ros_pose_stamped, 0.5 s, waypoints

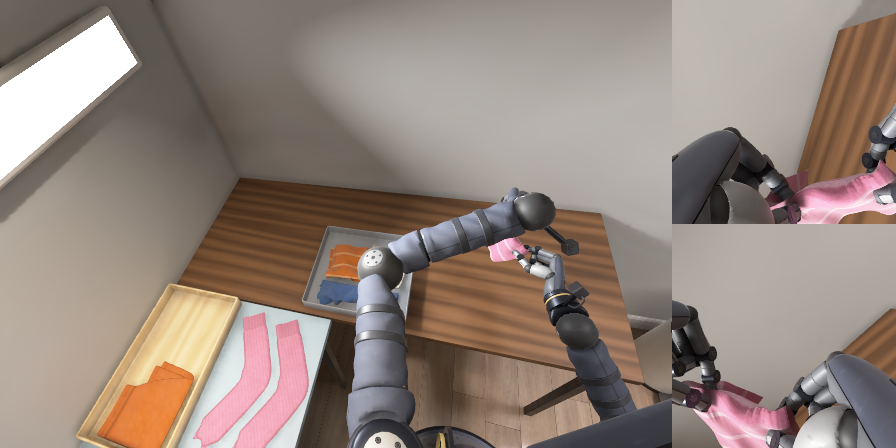R 588 -46 201, 62 76 -21, 77 -63 0, 0, tips 16 39 122, 18 54 123, 7 45 63, -10 41 57, -22 41 51. L 633 -5 260, 21 32 -93, -84 55 0, 0, tips 15 -41 123, 17 -55 124, 7 -45 62, -10 -43 56, -22 -42 51. Base. Camera 54 213 972, 58 24 -78, 21 -97 -14
right_pose: {position: {x: 0.5881, y: -0.0465, z: 0.2011}, orientation: {x: -0.701, y: -0.334, z: -0.570, w: 0.268}}
right_gripper: {position: 0.0000}
right_thumb: {thumb_x: 0.0163, thumb_y: 0.0394, thumb_z: 0.1221}
right_index: {index_x: 0.0176, index_y: 0.0539, index_z: 0.1232}
right_middle: {middle_x: 0.0067, middle_y: 0.0448, middle_z: 0.0627}
right_ring: {ring_x: -0.0096, ring_y: 0.0415, ring_z: 0.0565}
right_little: {little_x: -0.0218, little_y: 0.0413, little_z: 0.0513}
left_pose: {position: {x: 0.6333, y: -0.0047, z: 0.2602}, orientation: {x: -0.465, y: 0.864, z: 0.091, w: 0.169}}
left_gripper: {position: 0.0000}
left_thumb: {thumb_x: 0.0153, thumb_y: -0.0406, thumb_z: 0.1233}
left_index: {index_x: 0.0166, index_y: -0.0545, index_z: 0.1242}
left_middle: {middle_x: 0.0068, middle_y: -0.0450, middle_z: 0.0624}
left_ring: {ring_x: -0.0102, ring_y: -0.0428, ring_z: 0.0562}
left_little: {little_x: -0.0220, little_y: -0.0419, little_z: 0.0512}
base: {forward: 0.0000, left: 0.0000, turn_left: 0.000}

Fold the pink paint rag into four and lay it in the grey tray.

right_pose: {position: {x: 0.5904, y: -0.0364, z: 0.2021}, orientation: {x: -0.700, y: -0.348, z: -0.563, w: 0.267}}
right_thumb: {thumb_x: 0.0189, thumb_y: 0.0645, thumb_z: 0.1109}
right_index: {index_x: 0.0217, index_y: 0.0286, index_z: 0.1107}
right_middle: {middle_x: 0.0067, middle_y: 0.0448, middle_z: 0.0626}
right_ring: {ring_x: -0.0108, ring_y: 0.0428, ring_z: 0.0552}
right_little: {little_x: -0.0217, little_y: 0.0417, little_z: 0.0509}
left_pose: {position: {x: 0.6350, y: 0.0086, z: 0.2599}, orientation: {x: -0.478, y: 0.859, z: 0.080, w: 0.163}}
left_thumb: {thumb_x: 0.0188, thumb_y: -0.0671, thumb_z: 0.1099}
left_index: {index_x: 0.0214, index_y: -0.0292, index_z: 0.1112}
left_ring: {ring_x: -0.0103, ring_y: -0.0430, ring_z: 0.0561}
left_little: {little_x: -0.0217, little_y: -0.0419, little_z: 0.0512}
